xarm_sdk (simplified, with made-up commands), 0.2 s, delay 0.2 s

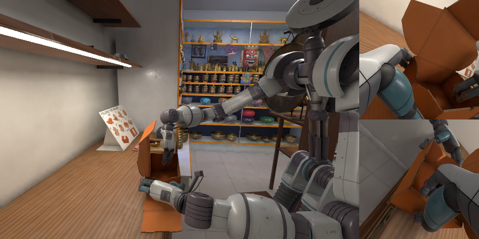R 677 -64 886, 16 -7 -98, -8 99 -9, 15, tips 21 41 151, 29 76 153, 6 77 153. L 670 144 892, 7 -93 -37, -100 -4 -8, 119, tips 19 24 146, 30 -146 142, 7 -140 149. Base. Camera 601 792 1316, 1 -98 -22, -100 -2 3
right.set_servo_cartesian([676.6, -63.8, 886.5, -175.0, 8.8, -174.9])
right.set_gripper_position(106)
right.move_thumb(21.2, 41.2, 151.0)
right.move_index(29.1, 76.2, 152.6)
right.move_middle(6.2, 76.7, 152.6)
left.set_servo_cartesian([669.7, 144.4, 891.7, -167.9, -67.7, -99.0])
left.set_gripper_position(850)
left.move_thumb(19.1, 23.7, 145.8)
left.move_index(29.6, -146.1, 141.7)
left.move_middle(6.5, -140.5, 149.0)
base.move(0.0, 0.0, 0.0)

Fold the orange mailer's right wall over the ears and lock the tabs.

right.set_servo_cartesian([676.4, -63.6, 885.4, -176.5, 8.6, -174.7])
right.set_gripper_position(0)
right.move_thumb(22.2, 57.7, 146.8)
right.move_index(29.1, 63.2, 149.5)
right.move_middle(6.3, 71.8, 151.4)
left.set_servo_cartesian([669.1, 143.8, 890.7, -168.0, -67.7, -98.9])
left.move_thumb(18.3, 18.0, 147.7)
left.move_index(29.7, -145.7, 142.0)
left.move_middle(6.9, -136.3, 150.1)
base.move(0.0, -0.1, 0.0)
